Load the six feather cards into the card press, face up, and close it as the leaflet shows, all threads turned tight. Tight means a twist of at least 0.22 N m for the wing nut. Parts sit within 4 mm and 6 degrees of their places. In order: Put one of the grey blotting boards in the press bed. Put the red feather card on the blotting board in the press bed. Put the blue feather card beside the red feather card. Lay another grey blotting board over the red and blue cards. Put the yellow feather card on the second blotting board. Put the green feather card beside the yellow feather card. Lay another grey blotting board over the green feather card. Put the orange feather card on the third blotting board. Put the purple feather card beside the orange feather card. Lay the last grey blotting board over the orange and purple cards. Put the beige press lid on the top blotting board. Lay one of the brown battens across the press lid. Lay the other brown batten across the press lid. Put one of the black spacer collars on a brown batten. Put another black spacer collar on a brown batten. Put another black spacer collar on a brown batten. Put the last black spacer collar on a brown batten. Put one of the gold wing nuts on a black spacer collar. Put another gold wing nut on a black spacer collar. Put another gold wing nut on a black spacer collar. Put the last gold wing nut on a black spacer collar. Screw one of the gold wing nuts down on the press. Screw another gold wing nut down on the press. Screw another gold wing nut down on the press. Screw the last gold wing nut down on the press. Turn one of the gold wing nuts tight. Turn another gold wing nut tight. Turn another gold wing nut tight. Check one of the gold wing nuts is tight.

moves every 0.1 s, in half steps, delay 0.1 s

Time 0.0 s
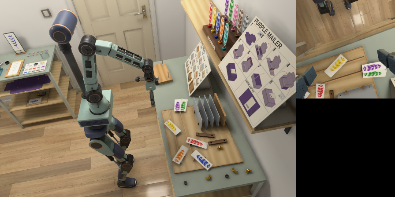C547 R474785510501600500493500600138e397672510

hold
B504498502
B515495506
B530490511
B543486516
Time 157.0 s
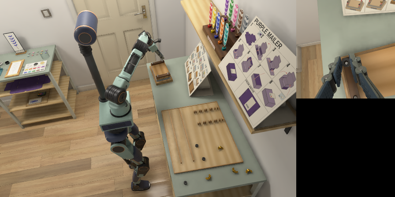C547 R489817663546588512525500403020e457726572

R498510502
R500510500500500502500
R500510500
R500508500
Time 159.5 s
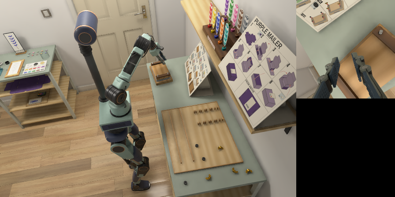C547 R494815642541591511469525408033e464709557

R531508377530588518500e502442428
R531508377530588518500e497448433
R531508377528588516500e493452434
R531508377526588516500
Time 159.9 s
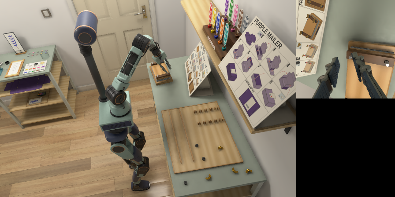C547 R501816615535593510418536455033e465696540

R532508379526588516503
R532510381526590516500
R530510379524590515500
R530508379522590515500
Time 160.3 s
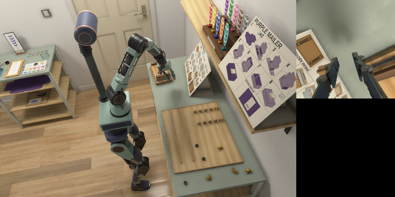C547 R508818588530595508407527524036e462687527

R532508379520588515500
R532508381518588513500
R531508375518592513500
R530508379518590513500
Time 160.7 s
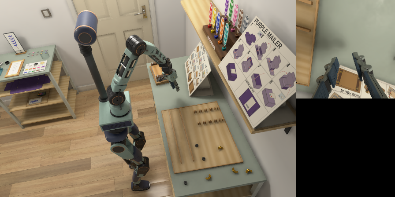C547 R515820561524597506443509582036e460683517

R533508377517590512500
R532508379515588512500
R530508379513590512500
R531508377513592512500e517508452
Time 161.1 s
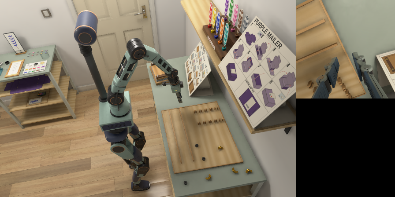C547 R522821534519598505508494599036e462682505

R530508381511590510500e519510452
R533508377509592509500e519514460
R530508379509590511500
R531510377507592509500
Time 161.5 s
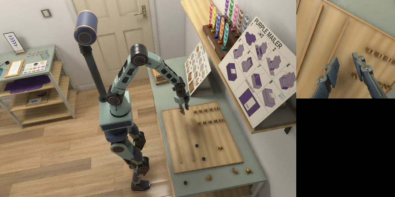C547 R529823507513599503571489569036e466685495

R531510377505590509500
R530514379505592509500
R531516377503594508500
R530520379501592508500
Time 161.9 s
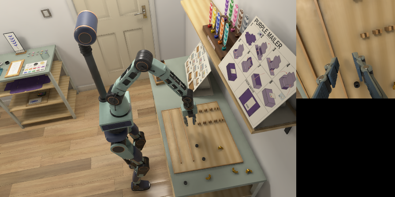C547 R535825480507600502600493506036e473690488

R529524387499586506500
R523526404499574506500
R515520431497554504500
R509510465498530502500
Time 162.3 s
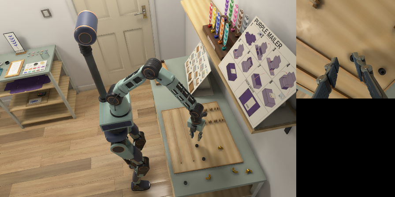C547 R541830455501600501583499444036e482700483

R503504492
R500500500
hold
R500504500
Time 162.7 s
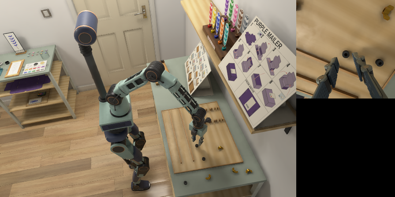C547 R542832451500600500575500434036e485703482

R500524500
R500544500e514520488
R502550500498500498500e516524486
R502544500
